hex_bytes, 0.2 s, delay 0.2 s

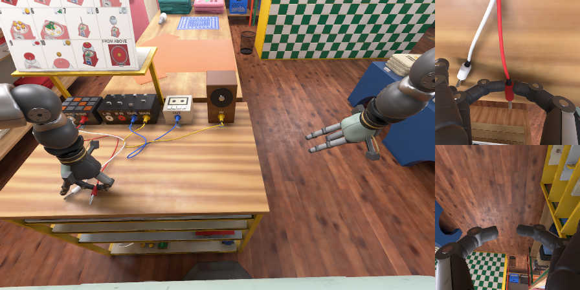R 406 441 381, 11 94 31, -99 12 -1, 25, tips 0 -22 128, 23 102 129, 0 20 131, -23 102 129. L -385 521 256, -8 99 -12, 100 8 -6, 8, tips 0 16 128, 23 -89 140, 0 -10 130, -23 -88 140. Base. Camera 542, 0 77 64, 100 0 0

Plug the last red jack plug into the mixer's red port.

800800800800800800CDF800800800800800800800800800800800800800800800800800800FFF800800800800800800800800800800800800800800800
